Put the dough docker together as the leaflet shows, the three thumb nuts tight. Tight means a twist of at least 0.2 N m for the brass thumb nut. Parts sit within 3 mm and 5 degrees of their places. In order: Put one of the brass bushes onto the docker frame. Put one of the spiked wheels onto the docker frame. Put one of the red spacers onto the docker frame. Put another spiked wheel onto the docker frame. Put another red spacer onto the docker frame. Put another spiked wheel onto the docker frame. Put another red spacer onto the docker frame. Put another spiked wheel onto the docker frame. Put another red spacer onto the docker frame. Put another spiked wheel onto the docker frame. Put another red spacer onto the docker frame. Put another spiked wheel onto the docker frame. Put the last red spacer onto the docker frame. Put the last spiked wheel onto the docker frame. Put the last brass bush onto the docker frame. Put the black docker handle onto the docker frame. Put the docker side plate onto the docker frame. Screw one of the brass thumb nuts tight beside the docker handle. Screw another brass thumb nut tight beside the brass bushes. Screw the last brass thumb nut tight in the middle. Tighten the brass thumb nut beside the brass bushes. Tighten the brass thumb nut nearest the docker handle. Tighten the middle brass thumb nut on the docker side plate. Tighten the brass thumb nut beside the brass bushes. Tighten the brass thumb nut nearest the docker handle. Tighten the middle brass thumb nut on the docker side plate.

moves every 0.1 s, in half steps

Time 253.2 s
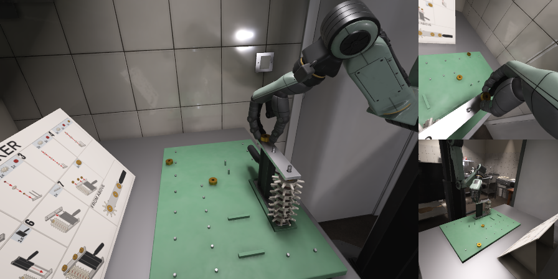C527 R537554367500600500438500578021t519536649i532575650m508577651r486552567e629542368

R500500502500468500500t500496500i499506500m500505499r500498504
R502500502500450500500m500504499r500497507
R502500500500434500500t500499500i499502500m500501499r500497508
R502498500500428500500m500499500r500499507
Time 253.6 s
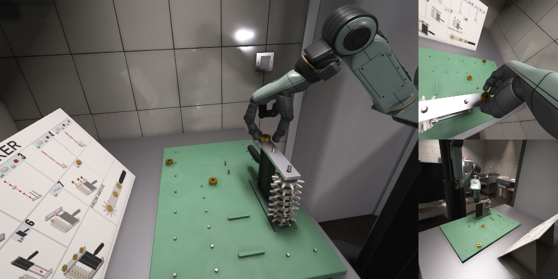C527 R537555367501600500415500552029t519532649i531580650m508581650r487549574e636542371

R500498500498426502500i500499500r500499505
R498500500498428502500r500500504
R500500500500430502500
R500500500500430500500r500500501
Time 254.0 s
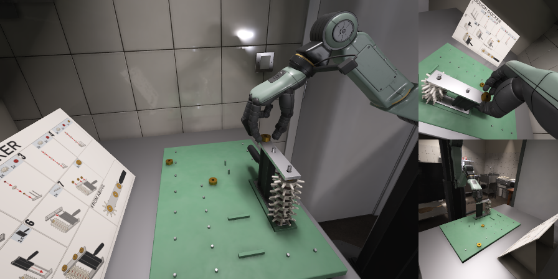C527 R537554367500600501400500493028t519533649i531579650m508580650r487549580e640542372

R500500502498430500500
R500500502498430500500
R500500502500428500500
R500500500500428500500
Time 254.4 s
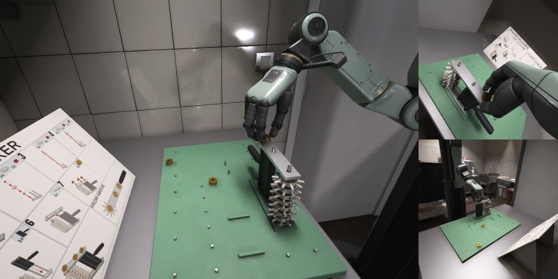C527 R537554367499600500418500443028t519533649i531579650m508580650r487548580e633542373

R498500500500428498500
R498500502500440498500
R500500502498456498500
R500500500498474498500
